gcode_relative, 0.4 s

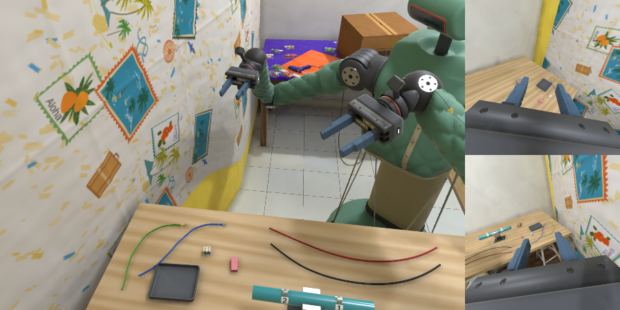R 569 -433 1064, 92 36 -17, 37 -93 0, 50. L 701 60 1201, 90 -30 -31, -31 -95 1, 55. Camera 1215 348 1636, -49 -59 -64, -75 66 -4

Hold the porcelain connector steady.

T1 G91 G1 X20.0 Y-1.6 Z-21.7 A-0.4 B2.5 C-3.0 S50.3
T2 G91 G1 X36.8 Y-69.9 Z-54.8 A1.7 B4.6 C10.2 S54.8
